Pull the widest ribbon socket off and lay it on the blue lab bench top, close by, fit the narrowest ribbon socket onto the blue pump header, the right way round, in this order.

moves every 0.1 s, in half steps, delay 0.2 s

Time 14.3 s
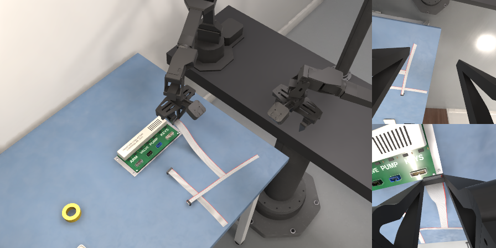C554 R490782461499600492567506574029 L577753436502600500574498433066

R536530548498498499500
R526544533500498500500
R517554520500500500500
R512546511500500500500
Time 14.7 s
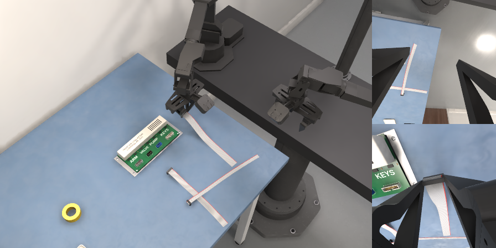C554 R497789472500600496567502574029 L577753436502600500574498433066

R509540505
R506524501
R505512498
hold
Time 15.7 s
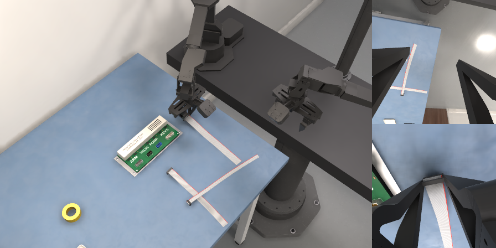C554 R498797474501600497567502574029 L577753436502600500574498433066

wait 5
R499486493496500500514
hold
hold
hold
R497484492495500502500
R498472486493500501500
R498460481490500502500
R495446470487500500500
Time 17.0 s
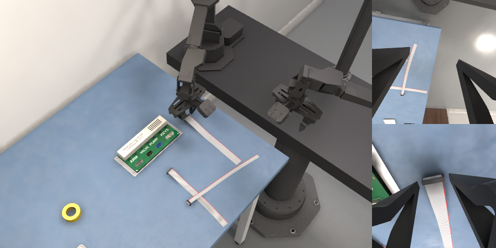C554 R498797474501600497567502574043 L577753436502600500574498433066

R492436460483502498500
R491438444483502494500
R491442426481504488497
R494442402478504482500
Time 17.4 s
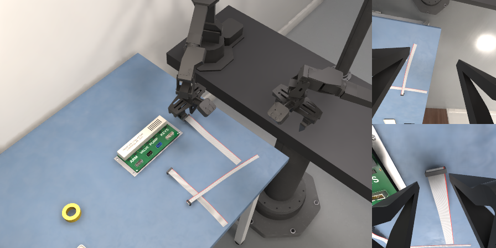C554 R498793471502600495568503574043 L577753436502600500574498433066

R497446384474504476496
R496450363469506473500
R494456346464508470496
R494466337460508468500
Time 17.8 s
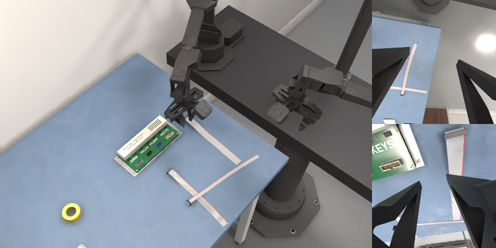C554 R498785455514598483569503572036 L577753436502600500574498433066

R491470334460508468496
R490472335460508468500
R490472340459508470497
R492472350461508471500
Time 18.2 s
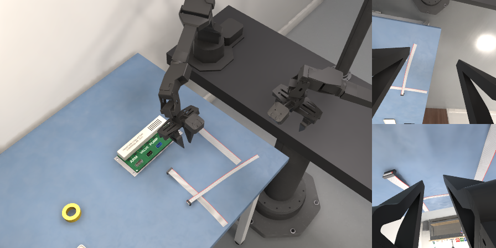C554 R497784430529589465573504568028 L577753436502600500574498433066

R492474359465506473500
R493478375468506475500
R493484391473506479497
R500490408477504484500
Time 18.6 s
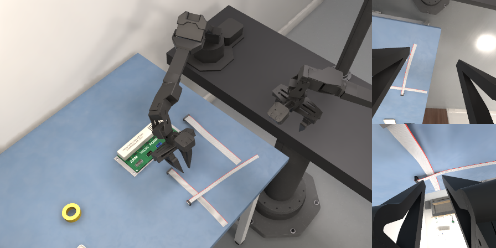C554 R497784408540576450575503566025 L577753436502600500574498433066

R504492423481502488500
R507496443
R509494457
R509490469
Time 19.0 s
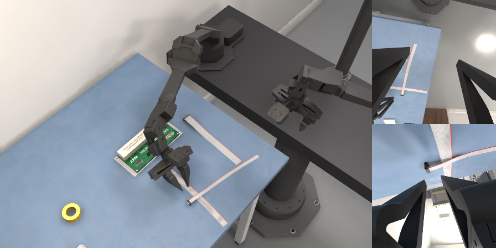C554 R496787397544569443577503564022 L577753436502600500574498433066

R509482478
R508478484
hold
hold
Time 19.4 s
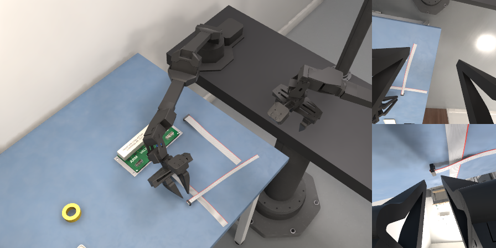C554 R497790393545568443577503564022 L577753436502600500574498433066

hold
R508482493498502499500
R508494493500504500500
R511502492503506499500
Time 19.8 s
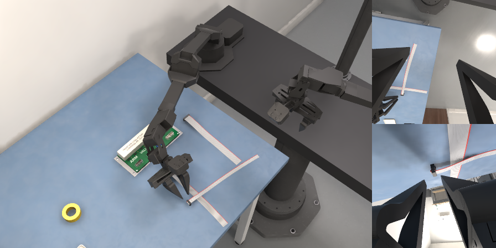C554 R497791393545568443577502564022 L577753436502600500574498433066

R515502488501508498500
R517502489501506498500
R514498489
hold
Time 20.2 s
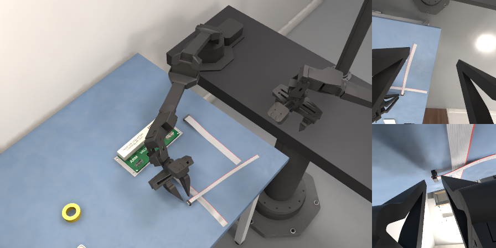C554 R497794393544570443579500561022 L577753436502600500574498433066

hold
hold
hold
R503452490493502501500
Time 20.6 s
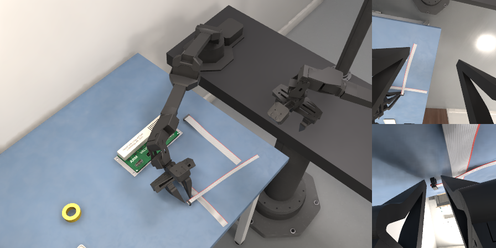C554 R498797393544570444580499561022 L577753436502600500574498433066

R504436488490504502500
R504428488
R505424491490502502500
R506422492490502502500
R506430492492502503500
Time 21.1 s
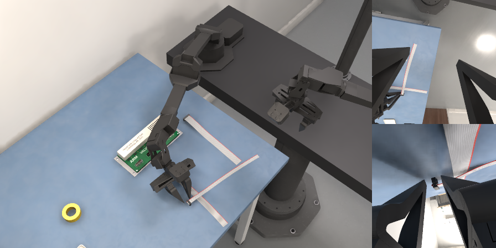C554 R498796392543571444581498559022 L577753436502600500574498433066

R506452492495502502500
R507478495497500501500
R508482493
hold
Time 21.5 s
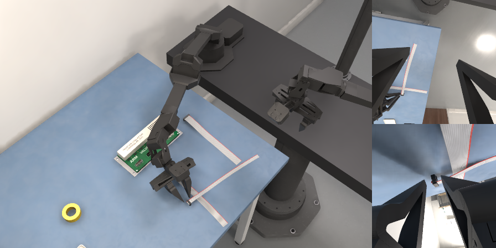C554 R498795393542572444582497558022 L577753436502600500574498433066

hold
hold
R509454491490498502500
R507434490487498503500
R508428488
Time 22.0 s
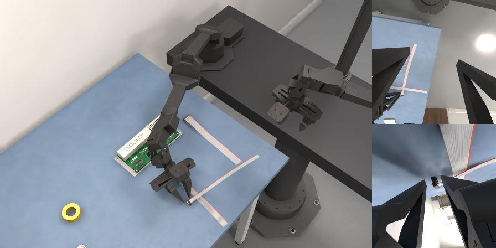C554 R498796393542572444582497558022 L577753436502600500574498433066

hold
R508446488490498502500
R509476491494500499500
R508484493496500500500
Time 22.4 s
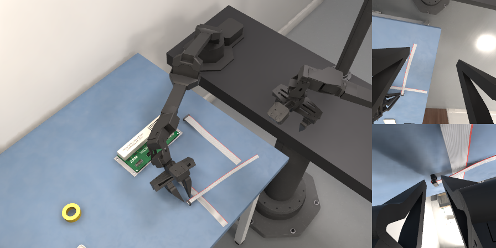C554 R498794392542571444581498558022 L577753436502600500574498433066

R510486494
hold
hold
R511476492494498499495
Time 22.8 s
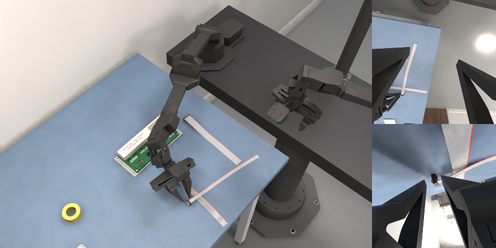C554 R498795392542571444582498558022 L577753436502600500574498433066

R511474492
hold
R509470491
R509470491
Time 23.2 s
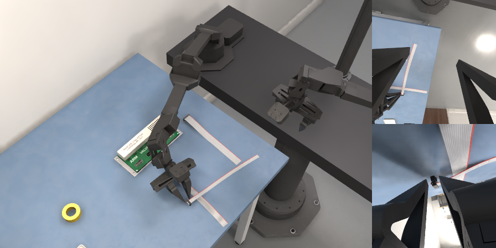C554 R498796392542571444582497558017 L577753436502600500574498433066

hold
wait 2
R503458490487496500500
R498450490482492500500
R497450492
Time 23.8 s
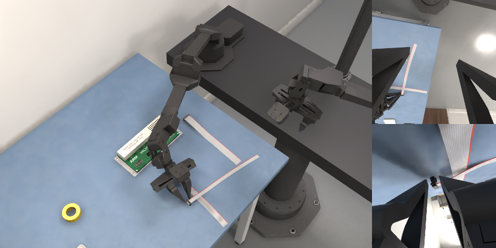C554 R498796392543571444581497558017 L577753436502600500574498433066

R492450494487496500500
hold
hold
R488454496488498501500
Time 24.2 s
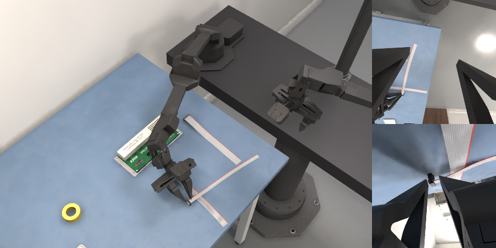C554 R499795392545569443579499561017 L577753436502600500574498433066

R486454497488496501500
hold
hold
hold
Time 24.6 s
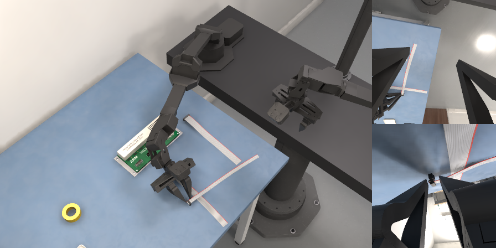C554 R499795392546568443578499562017 L577753436502600500574498433066

hold
R504454488490498502500
R514454487
R515460488490498502500
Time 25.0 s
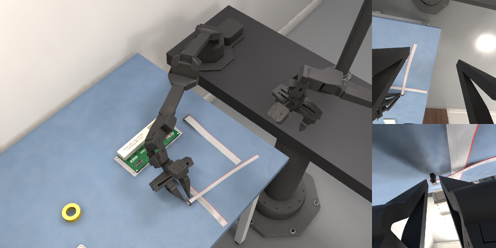C554 R498795393547568443578499563017 L577753436502600500574498433066

hold
hold
hold
R508462493
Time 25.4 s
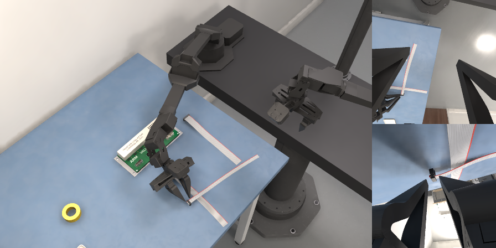C554 R498794392547567442578500563017 L577753436502600500574498433066

R506464492
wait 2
R506464492493498501483
hold
R506464492
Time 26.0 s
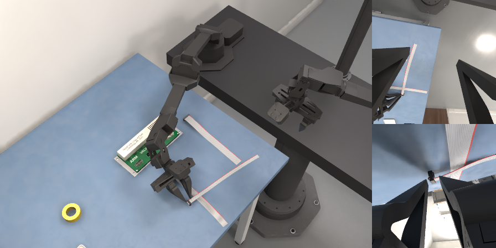C554 R499794392547567442578500563017 L577753436502600500574498433066

hold
R504468493
R496458498495502502500
R490448502
R487440503496504503500
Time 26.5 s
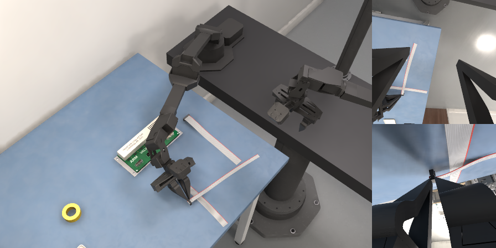C554 R499794392547567443577500563005 L577753436502600500574498433066

R487434503495502502500
R488432501
hold
hold
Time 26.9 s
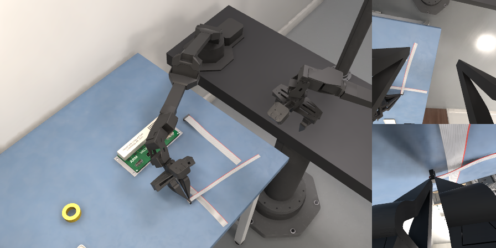C554 R499794393547568444578498563005 L577753436502600500574498433066

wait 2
R497434492489502503500
R503430490
R505428491487504504500
R507428495487508503500
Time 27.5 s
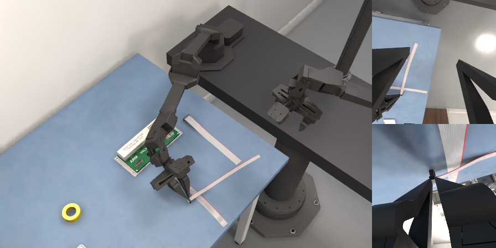C554 R499793393547569444578499563005 L577753436502600500574498433066

R512426499485512503500
R512426506487518504500
R511426514487526504500
R505430525489534503500
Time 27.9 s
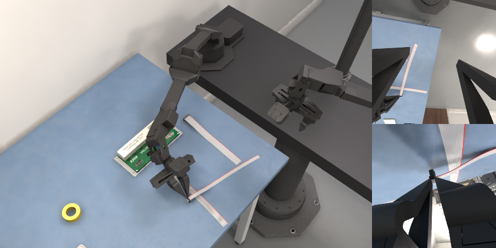C554 R498792394543568441581500559005 L577753436502600500574498433066

R496436538490542502500
R485444551493550501500
R471446561493558501500
R459448571494562504500
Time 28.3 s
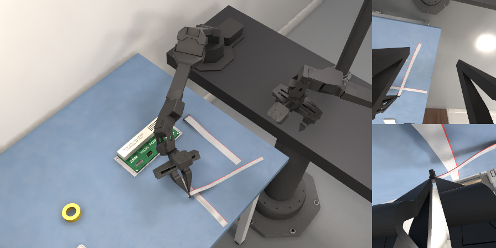C554 R498790398532568435589501545005 L577753436502600500574498433066

R456450576494564504500
R455452578492560503500
R463450571491554504500
R471450561489546503500
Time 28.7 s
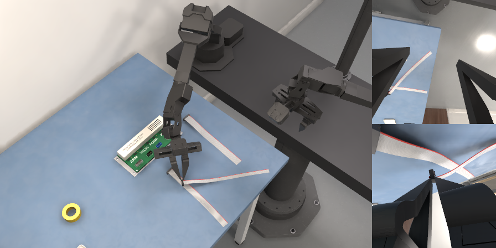C554 R491789411506570429600500508005 L577753436502600500574498433066

R482450549488538505500
R490450537488530505500
R495454531490524506500
R496458529493522505500
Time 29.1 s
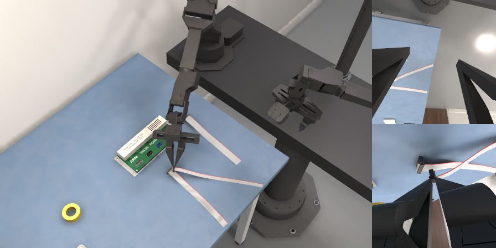C554 R486788421488570430598498481005 L577753436502600500574498433066

R494460533495526504500
R489460539497530505500
R481460546496534507500
R472458551494536508500
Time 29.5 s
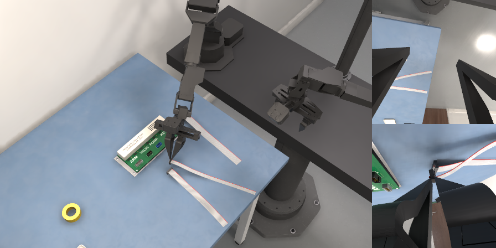C554 R485787428475570433592496462005 L577753436502600500574498433066

R464456553491536509500
R456458554491532509500
R459462549492526507500
R466466541493518505500
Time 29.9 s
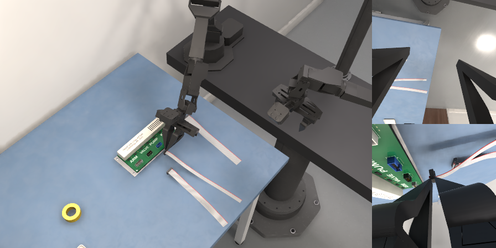C554 R481787436462570440583497444005 L577753436502600500574498433066

R471468530
R477468519
R484470510
hold
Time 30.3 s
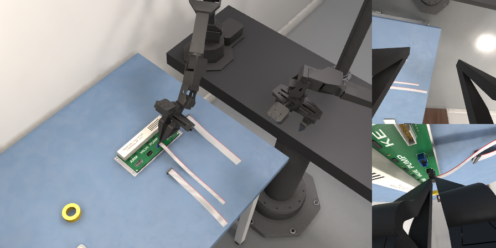C554 R476786443453569445576499435005 L577753436502600500574498433066

hold
hold
R501484498495500502500
R504496500496500503500
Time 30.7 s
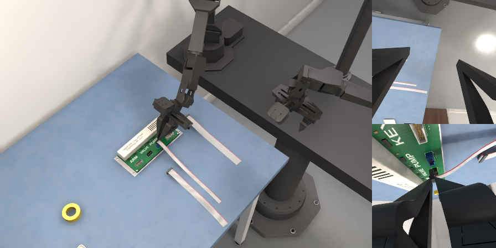C554 R475786444453569445576499435005 L577753436502600500574498433066

R507502499498498504500
R511506497
R513506496498496504500
R512504495
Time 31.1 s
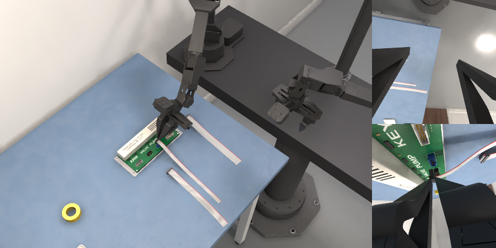C554 R475787445452568445575500434005 L577753436502600500574498433066

hold
hold
hold
hold
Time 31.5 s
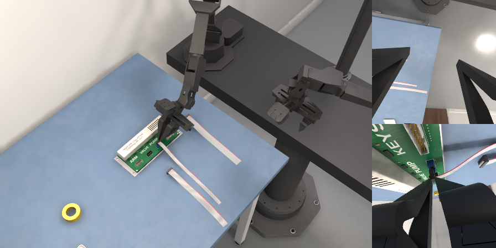C554 R476789445452568445576500435005 L577753436502600500574498433066

R505494494
hold
R505498494
R505498494
R505500494
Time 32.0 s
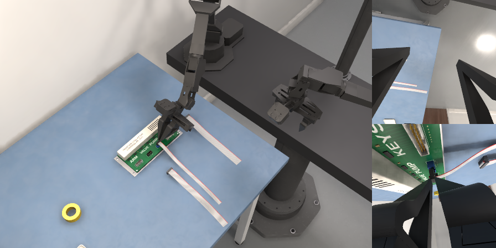C554 R476789445452568445576501435005 L577753436502600500574498433066

R505500494500498500500
hold
hold
hold
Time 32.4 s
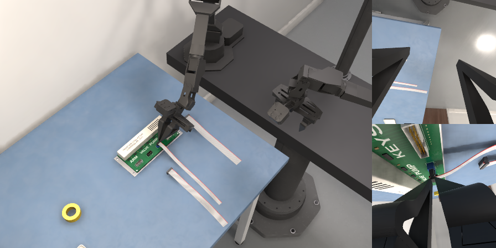C554 R476790445452568445576501435005 L577753436502600500574498433066

R498500495
R490506497501502498500
R487516503503502499500
R487524507505504498500
R487530511506504496500
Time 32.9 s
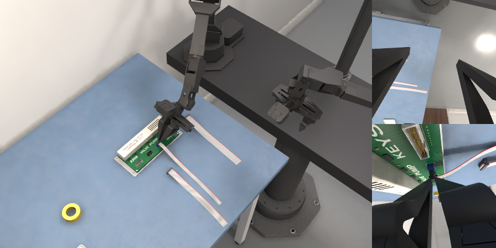C554 R476790445452568445576501435005 L577753436502600500574498433066

R486534515507506495500
R486532515
R486530515
hold
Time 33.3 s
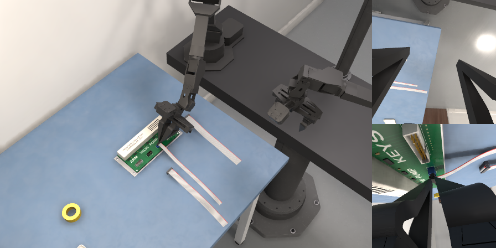C554 R476791445452569445576501435005 L577753436502600500574498433066

hold
R488516510503504499500
R492502503500502500500
R495488497497500501500
R497476492495500502500
R497466487492498503500
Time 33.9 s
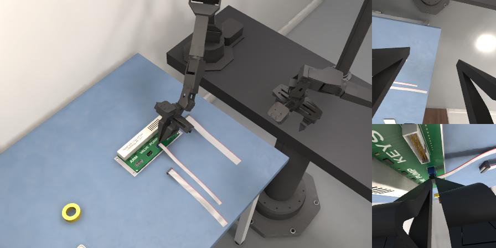C554 R476791445452569445576501435005 L577753436502600500574498433066

R497460485
R497458485489498503500
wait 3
R491482491496500500500
R488504498500502500500
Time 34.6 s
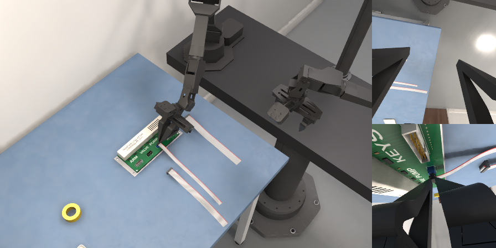C554 R476791445452569445576501435005 L577753436502600500574498433066

R485518503504504497500
R482528509505504498500
R482536513508506497500
R480542517509506496500
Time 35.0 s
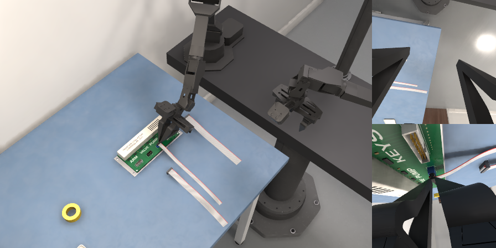C554 R476791445452569445576501435005 L577753436502600500574498433066

hold
R482542518
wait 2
R488512505503502499500
R495486497496500500527
R496480494
hold
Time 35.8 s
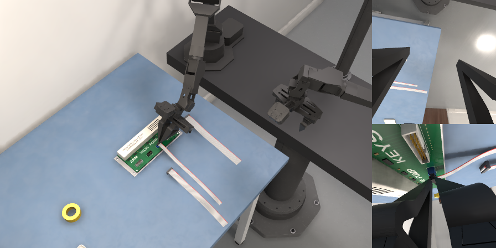C554 R476791445452569445576501435005 L577753436502600500574498433066

R496476494495500502500
R495472493
R486458493491502504500
R480440492489504503507
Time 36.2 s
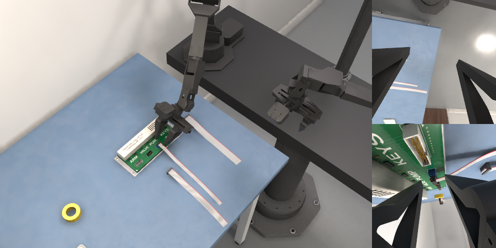C554 R476792445453569446576501435032 L577753436502600500574498433066

R489420490488502505500
R505400489489498503519
R517382493487498503500
R524368501488498501511
R527364505
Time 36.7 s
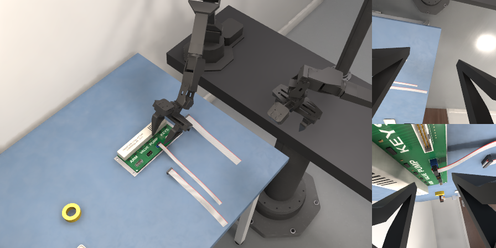C554 R475786445452569446576502435051 L577753436502600500574498433066

R525370508489500499504
R520390508
R515410506
R512432499491498500500
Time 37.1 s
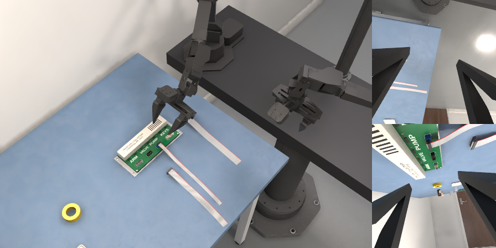C554 R478771447452568445576501435066 L577753436502600500574498433066

R507448495
hold
hold
hold
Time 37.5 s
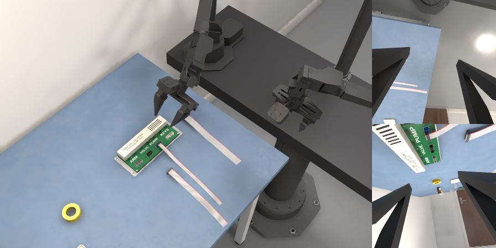C554 R479766449452569445576501435066 L577753436502600500574498433066

hold
hold
hold
hold
